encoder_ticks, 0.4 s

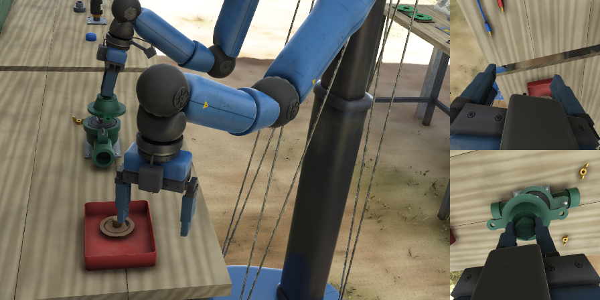R joints 2 9 118 -2 -114 12, 497 -236 196, 22 -4 -98, -25 -97 -1, 33. L joints 24 47 69 0 -114 28, 628 458 269, 3 1 -100, 78 -62 1, 94. Torso joints 803. Camera 910 1146 810, -44 -76 -48, -89 45 9
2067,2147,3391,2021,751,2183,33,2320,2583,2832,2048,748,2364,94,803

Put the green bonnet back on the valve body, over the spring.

2106,2150,3332,2026,792,2147,24,2320,2582,2834,2048,747,2363,94,803
